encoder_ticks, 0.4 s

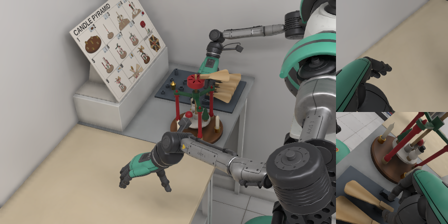R joints 22 45 -28 65 90 -76 -98, 423 -339 61, 2 0 -100, 4 100 1, 9, tips 15 30 124, 15 64 125, 7 43 74, -10 40 66, -21 39 59. L joints 63 92 -86 122 49 -41 49, 406 359 227, -1 0 -100, -100 0 1, 96, tips 15 12 123, 21 -106 124, 4 -106 125, -13 -107 122, -28 -104 102. Torso joints 441. Base. Camera 45 1028 1075, 31 -72 -62, -93 -35 -6
2303,2565,1728,2783,3078,1184,930,9,15,30,124,15,64,125,7,43,74,-10,40,66,-21,39,59,2766,3095,1067,3439,2610,1576,2609,96,15,12,123,21,-106,124,4,-106,125,-13,-107,122,-28,-104,102,441,0,0,2048

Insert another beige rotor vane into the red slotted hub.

2303,2549,1727,2754,3074,1198,908,0,16,38,122,16,56,124,7,43,72,-10,40,64,-21,39,57,2766,3095,1067,3440,2610,1576,2609,96,15,12,123,21,-106,124,4,-106,125,-13,-107,122,-28,-104,102,441,0,0,2048
